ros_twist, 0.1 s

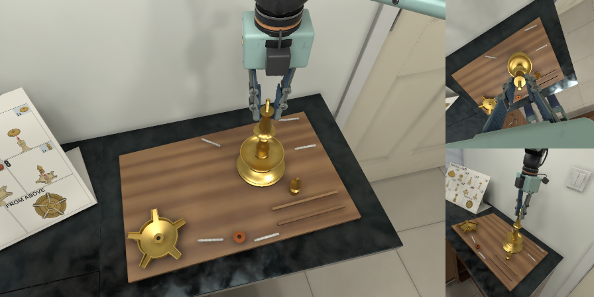R 562 4 229, 0 0 -100, -15 -99 0, 26. Base. Camera 206 119 657, 55 -4 -83, -14 -99 -5

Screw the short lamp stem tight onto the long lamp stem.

twist: {linear: {x: 0.001, y: 0.003, z: -0.020}, angular: {x: 0.00, y: 0.00, z: 0.00}}
gripper: {position: 0.013}
cmd_vel: {linear: {x: 0.000, y: 0.000}, angular: {z: 0.00}}
